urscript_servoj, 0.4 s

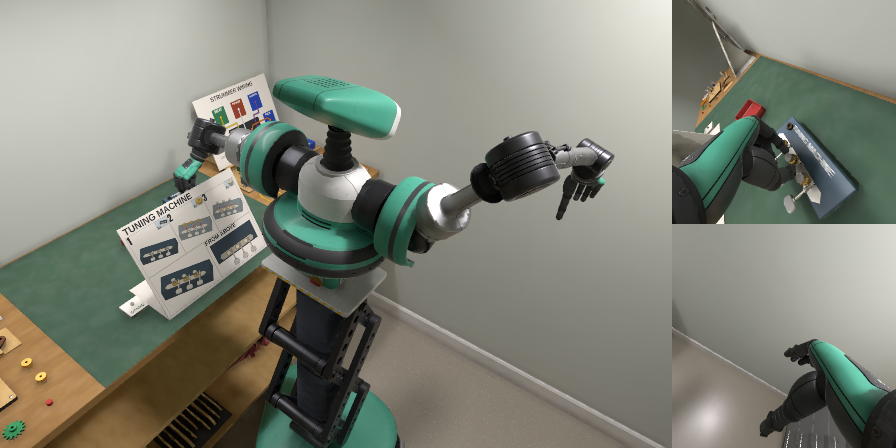R joints 15 147 -28 112 -28 35 163, 391 -450 418, 0 0 -100, 100 0 0, 96, tips 15 -12 123, 21 106 124, 4 106 125, -13 107 122, -28 104 102. L joints 9 83 -45 46 81 -82 132, 116 772 57, -1 0 -100, 98 -20 -1, 8, tips 15 -30 124, 16 -64 126, 6 -42 73, -10 -40 66, -21 -39 59. Torso joints 401. Base. Camera -746 -526 1092, 64 44 -62, 60 -80 5
servoj([0.2688, 2.5647, -0.4958, 1.9565, -0.4832, 0.6080, 2.8485]) # right
rq_move(0) # right
set_thumb([0.015, -0.012, 0.123]) # right
set_index([0.021, 0.106, 0.124]) # right
set_middle([0.004, 0.106, 0.125]) # right
set_ring([-0.013, 0.107, 0.122]) # right
set_little([-0.028, 0.104, 0.102]) # right
servoj([0.1545, 1.4429, -0.7873, 0.7975, 1.4075, -1.4378, 2.3019]) # left
rq_move(235) # left
set_thumb([0.015, -0.030, 0.124]) # left
set_index([0.016, -0.064, 0.126]) # left
set_middle([0.006, -0.042, 0.073]) # left
set_ring([-0.010, -0.040, 0.066]) # left
set_little([-0.021, -0.039, 0.059]) # left
set_torso([0.401])
set_base([0.000, 0.000, 0.0000])

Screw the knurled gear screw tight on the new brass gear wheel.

servoj([0.1396, 1.4535, -0.7911, 0.8146, 1.4193, -1.4232, 2.3058]) # left
rq_move(253) # left
set_thumb([0.015, -0.036, 0.124]) # left
set_index([0.016, -0.058, 0.126]) # left
set_middle([0.006, -0.043, 0.073]) # left
set_ring([-0.010, -0.040, 0.065]) # left
